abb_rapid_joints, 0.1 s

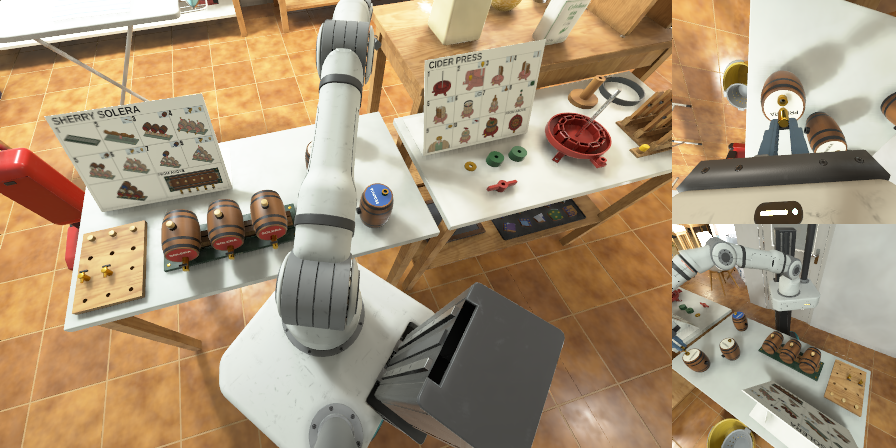R joints 61 66 47 9 75 -132, 429 -605 196, 7 19 -98, -92 38 0, 14. Torso joints 600. Base. Head -55 61. Camera -39 96 833, 28 -40 -87, -82 -57 0
MoveAbsJ [61.4,65.6,46.8,9.3,75.4,-132.0], vmax, fine, tool0;
g_MoveTo 14.2;
Set_torso [599.8];
Set_base [0.0,0.0,0.0];
Set_head [-55.0,61.0];

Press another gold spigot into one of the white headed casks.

MoveAbsJ [61.5,67.2,45.8,9.3,74.8,-132.2], vmax, fine, tool0;
g_MoveTo 0.3;
